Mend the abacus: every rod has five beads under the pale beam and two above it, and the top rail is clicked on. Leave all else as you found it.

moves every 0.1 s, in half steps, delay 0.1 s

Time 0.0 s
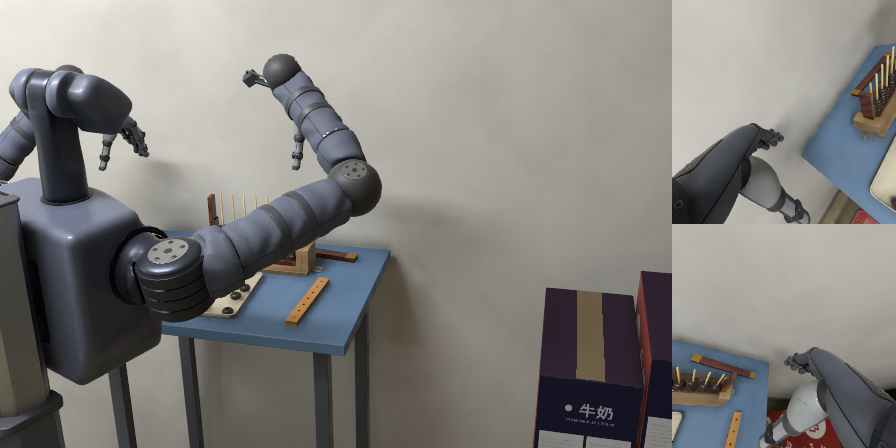C523 R486645679500600500561500580096t515488623i521606624m504606625r487607622l472604602e506631594 L376659722500600500440500420096t515512623i521394624m504394625r487393622l472396602e305665685

hold
Lm500502500
Li498500500m500519499r500511501l500502501
Li496500500m500544485r500542494l502524507
Li495500500m502556462r502564467l506554496
Li496500500m502543456r503553448l507562468
Lm502520467r502525452l504540454
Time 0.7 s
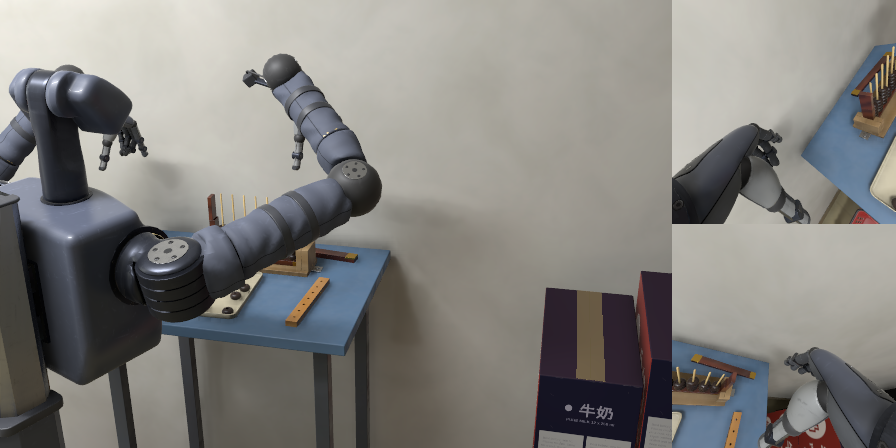C523 R486645679500600500561500580096t515488623i521606624m504606625r487607622l472604602e506631594 L376659722500600500440500420077t515512623i517395624m505446601r488448605l476435606e305665685

Lm501505486l502513464
Lm500501493
Lm500500495r500500498
Lr500500499l501500498
hold
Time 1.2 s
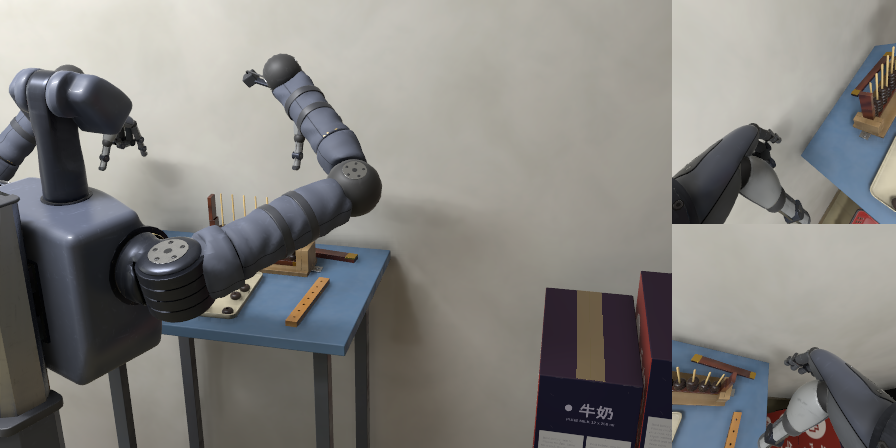C523 R486645679500600500561500580096t515488623i521606624m504606625r487607622l472604602e506631594 L376659722500600500440500420072t515512623i515395624m506457575r490460567l479461563e305665685

Re503496499 Ll500500498e493492496
R500502500e505492497 Ll500500498e488486490
Re505492497 Le486484490
Re505492497 L501502498l500500498e485482489
Re506490495 Le483478486
